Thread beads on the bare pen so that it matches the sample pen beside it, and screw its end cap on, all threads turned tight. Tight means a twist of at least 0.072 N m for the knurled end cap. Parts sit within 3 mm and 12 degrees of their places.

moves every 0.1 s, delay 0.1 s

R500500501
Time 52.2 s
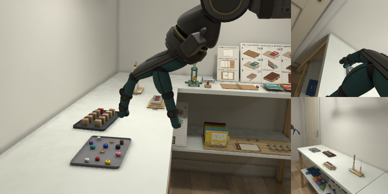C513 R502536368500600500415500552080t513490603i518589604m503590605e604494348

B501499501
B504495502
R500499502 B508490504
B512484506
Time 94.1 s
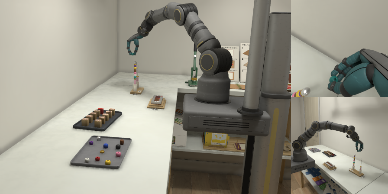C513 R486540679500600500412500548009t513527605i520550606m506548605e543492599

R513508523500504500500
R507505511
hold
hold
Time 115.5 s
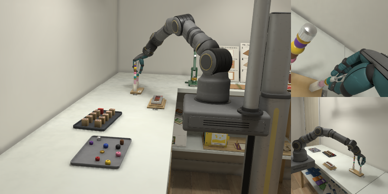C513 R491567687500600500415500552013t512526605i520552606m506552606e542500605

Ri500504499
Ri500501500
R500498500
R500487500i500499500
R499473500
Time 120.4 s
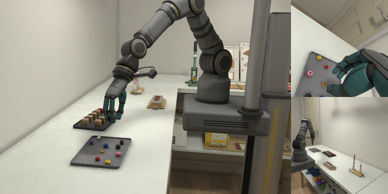C513 R483572457501600500450501413020t513523605i520556606m506556606e536484533

R506523487
hold
R501504499
hold
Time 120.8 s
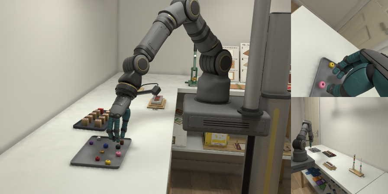C513 R484578454500600500453500412020t513523605i520556606m506556606e534487530

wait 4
R499499502
hold
hold
R500499502
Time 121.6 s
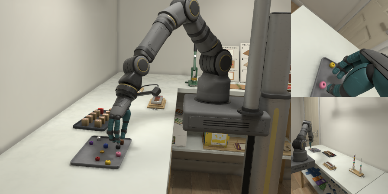C513 R484578454500600499453499412020t513523605i520556606m506556606e533487530

hold
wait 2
R499508501
R498516500501500499500
R498524500
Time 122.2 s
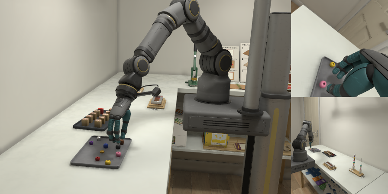C513 R484580454500600500453500412020t513523605i520556606m506556606e533488530

R499526500
R499524501
R500519501
R500512501
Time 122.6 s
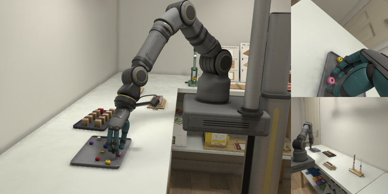C513 R484588454501600501453501412020t513523605i520556606m506556606e529492528

hold
hold
Rt500504500i500496500m499496500
Rt500506500i500494500m499494500
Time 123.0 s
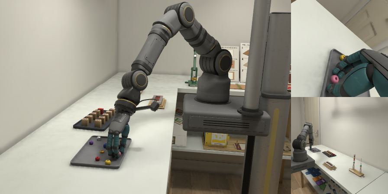C513 R484590454500600500453500412017t513524605i520554606m505554606e529493528

Ri500494500
Rt500505500i500494500m500494500
Rt500502500i500494500m500494500
Ri500498499m500498499
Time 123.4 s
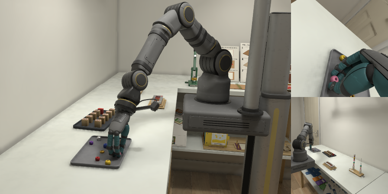C513 R484590454500600500453500412009t513527605i521549606m505550607e529493528

Rt501505498i499498499m500498498
hold
hold
hold
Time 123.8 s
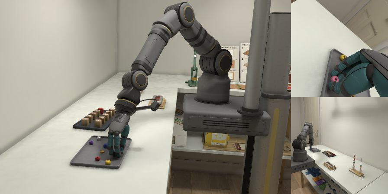C513 R484590454500600500453501412008t513528604i520549606m505550605e529493528

hold
R499495501
R499489501
R499477502
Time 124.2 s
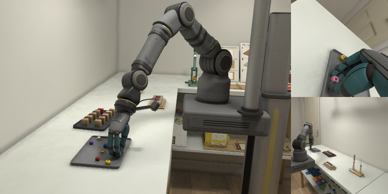C513 R484589454501600500453501412008t513528604i520549606m505550605e529492528

R499466504
R495455513500503500500
R491447523500506500500
R486443536500510500500
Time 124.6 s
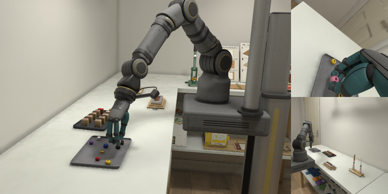C513 R482577457500600500451500413008t513528604i520549606m505550605e534486532

R483443545500512500500
R480443550500513500500
R479444552500513500500
R478446555500513499500
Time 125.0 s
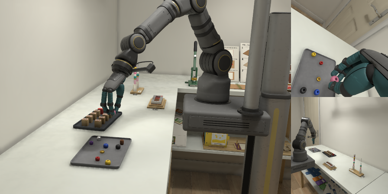C513 R476559471500600500440500420008t513528604i520549606m505550605e543477541

R477449557500514499500
R476456561500514499500
R474464565500515500500
R473475569500514500500
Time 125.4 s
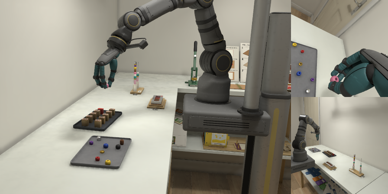C513 R469544489500600500428500431008t513528604i520549606m505550605e550473548

R471485572500514500500
R470492574500514500500
R470496574501514500500
R470498574501514500500
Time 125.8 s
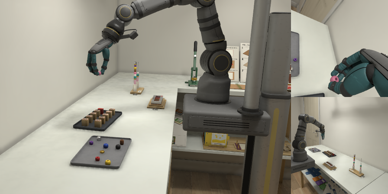C513 R459540512500600499418500443008t513528604i520549606m505550605e551472553

R470500574501514500500
R471500575500514500500
R472500576500514500500
R476500577500515500500
